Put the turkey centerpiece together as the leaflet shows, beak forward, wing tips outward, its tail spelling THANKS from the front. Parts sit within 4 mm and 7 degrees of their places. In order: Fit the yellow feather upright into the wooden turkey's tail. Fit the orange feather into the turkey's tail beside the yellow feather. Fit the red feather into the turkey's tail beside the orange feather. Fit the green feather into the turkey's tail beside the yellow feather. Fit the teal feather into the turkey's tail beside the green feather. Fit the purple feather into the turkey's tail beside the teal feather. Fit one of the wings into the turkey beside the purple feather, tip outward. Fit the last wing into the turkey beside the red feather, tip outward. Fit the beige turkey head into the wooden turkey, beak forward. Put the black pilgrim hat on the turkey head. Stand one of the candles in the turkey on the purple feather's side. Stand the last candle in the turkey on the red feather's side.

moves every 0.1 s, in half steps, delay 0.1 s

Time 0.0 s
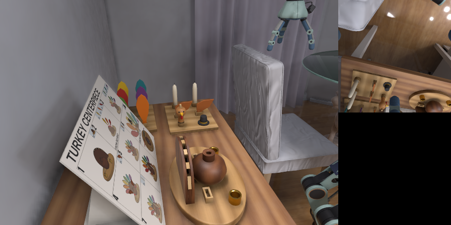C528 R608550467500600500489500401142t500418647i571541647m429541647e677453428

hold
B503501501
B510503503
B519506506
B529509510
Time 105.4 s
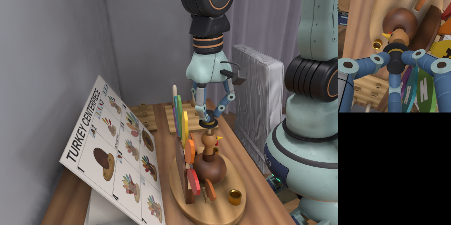C528 R519565366505600505400505502020t500485646i516510647m483510646e586467401

hold
hold
R500502500
R502506499496498501500
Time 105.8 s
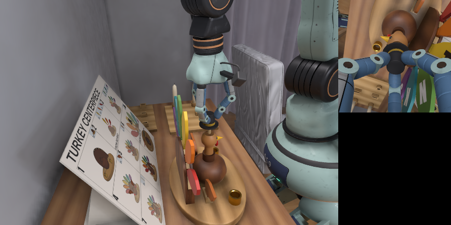C528 R519565366506600505400505503020t500485646i516510647m483510646e586467401

R503510497494500502500
R503510500494500502500
R502510499
R500510500499500498500
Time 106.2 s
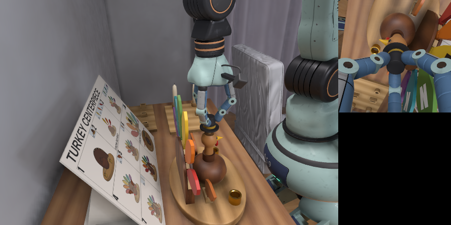C528 R520567366504600501400504502020t500485646i516510647m483510646e587467401

R500512500
R500512500
R500512500
R500510500t500512494i483491490m516489490
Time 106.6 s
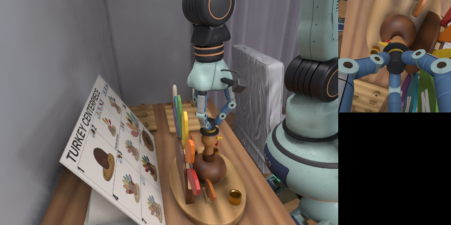C528 R520570366505600501400505502020t500485646i516510647m483510646e586467401

R500510500
R500510500
hold
R500500500
Rm517491492
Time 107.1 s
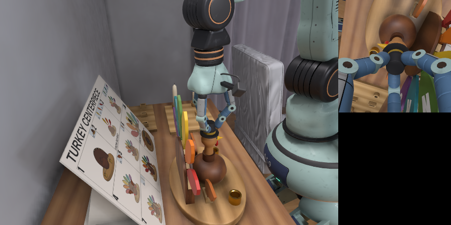C528 R520571366505600501400505502020t500484646i515510646m482509646e585467400

hold
hold
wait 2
R500500500t500509496i489493494m512493494
R500498500t500503499i497498499m504498499
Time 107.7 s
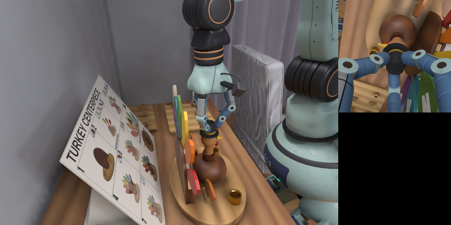C528 R520571366505600501400505502020t500484646i515510646m482510646e585467400

Rt500499500i501501500m499501500
Rt500497500i503502500m497502500
Rt500493500i504502500m495502500
R500496500t500483499i512506499m488507499
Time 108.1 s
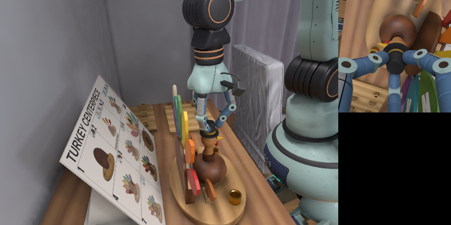C528 R520571366505600501400505502025t500482647i518511647m480511646e585467400

R500476506t500487500i510505500m491505500
R499454514m496503500
R497446537500502500500
R491452560500504500500i501500500
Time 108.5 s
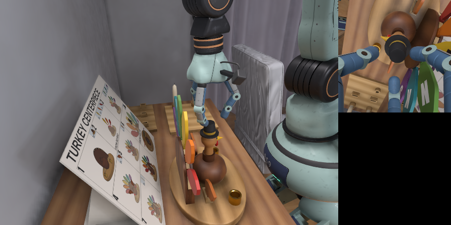C528 R520564368505600501400505502048t500468647i527516646m472516646e588467402

R485464581500506500500
R483478597501510502500
R481490603503510500500
R482500605503510500500
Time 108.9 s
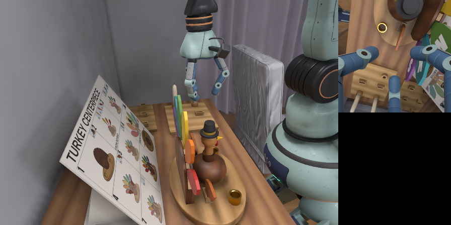C528 R516557387504600500400504508048t500468647i528516647m472516646e594466402

R481508606503512500500
R482514605504512502500
R482518605504510502500
R482522602503510500500
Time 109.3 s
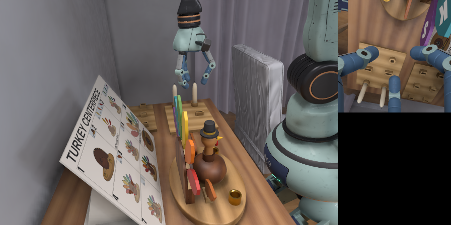C528 R512559409504600500401504516048t500468647i528516646m472516646e592467398

R481526603501510502500
R481528603503510503500
R482532602503510503500
R484534601503512500500
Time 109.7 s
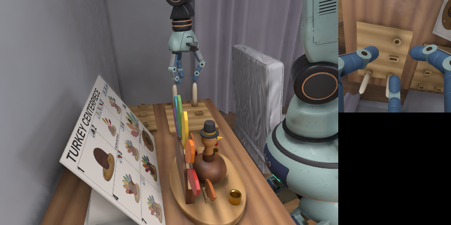C528 R508564432503600500403503524048t500468647i528516646m472516646e582468400

R482536602503512500500
R482540602503510503500
R484542598503510503500
R484542598501510502500
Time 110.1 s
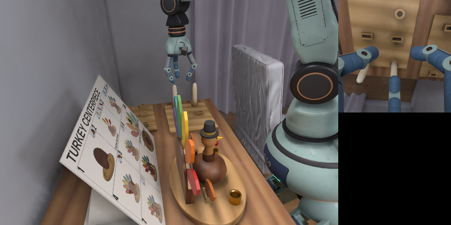C528 R505572454502600500405502532048t500468647i528516646m472516646e569471408

R484544595501510502500
R484546592503510503500
R486544576
R489538557501504502500
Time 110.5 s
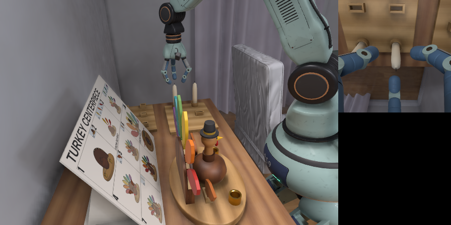C528 R501581474501600500408501538048t500468647i528516646m472516646e558478420

R493522532
hold
hold
R502500499
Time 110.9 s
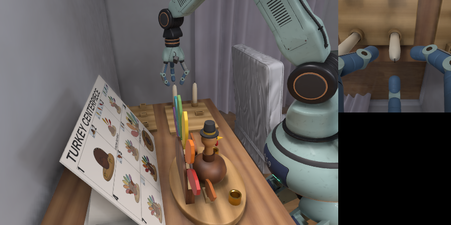C528 R500585480500600500408500540048t500468647i528516646m472516646e554482426

R500504500t500506500i495497500m505497500
R499524498t500512500i490494500m510494500
R499544498500498500500t500512500i490494500m510494500
R500548500t500512500i489494500m510494500
